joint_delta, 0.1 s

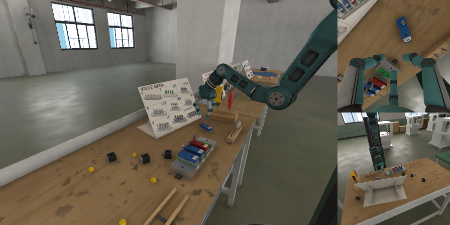R joints 17 14 98 17 -75 155, 504 -98 137, 1 0 -100, -99 -16 -1, 46, tips 0 -31 153, 27 16 153, -28 16 153. Torso joints 842. Base. Camera 224 733 493, 49 -79 -38, -85 -53 1

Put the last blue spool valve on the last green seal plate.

R556542397518547461500t500500500i500500500m499500500 B500500500
